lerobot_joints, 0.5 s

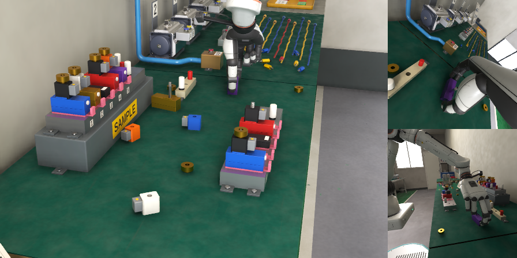R joints 12 22 103 -62 59 83, 620 -239 34, 0 0 -100, 16 -99 0, 86, tips 21 13 176, 34 120 178, 9 120 178, -14 57 94, -31 56 85. Torso joints 396. Base. Camera 350 1157 517, 24 -88 -41, -96 -27 2
{"j1.pos": 12.2, "j2.pos": 22.0, "j3.pos": 103.0, "j4.pos": -62.3, "j5.pos": 58.6, "j6.pos": 82.6, "grip.pos": 63, "thumb_x.pos": 21.4, "thumb_y.pos": 13.0, "thumb_z.pos": 176.5, "index_x.pos": 33.6, "index_y.pos": 120.0, "index_z.pos": 178.1, "middle_x.pos": 9.1, "middle_y.pos": 120.3, "middle_z.pos": 178.0, "ring_x.pos": -14.2, "ring_y.pos": 57.0, "ring_z.pos": 93.8, "little_x.pos": -30.6, "little_y.pos": 55.6, "little_z.pos": 84.9, "t1.pos": 395.9, "forward.pos": 0.0, "left.pos": 0.0, "turn_left.pos": 0.0}

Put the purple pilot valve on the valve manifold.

{"j1.pos": 12.2, "j2.pos": 22.0, "j3.pos": 103.0, "j4.pos": -62.3, "j5.pos": 58.6, "j6.pos": 82.6, "grip.pos": 52, "thumb_x.pos": 21.5, "thumb_y.pos": 18.8, "thumb_z.pos": 176.5, "index_x.pos": 33.5, "index_y.pos": 110.8, "index_z.pos": 178.1, "middle_x.pos": 9.1, "middle_y.pos": 111.1, "middle_z.pos": 178.0, "ring_x.pos": -14.3, "ring_y.pos": 57.0, "ring_z.pos": 93.9, "little_x.pos": -30.3, "little_y.pos": 55.6, "little_z.pos": 85.0, "t1.pos": 395.9, "forward.pos": 0.2, "left.pos": 0.0, "turn_left.pos": 0.0}
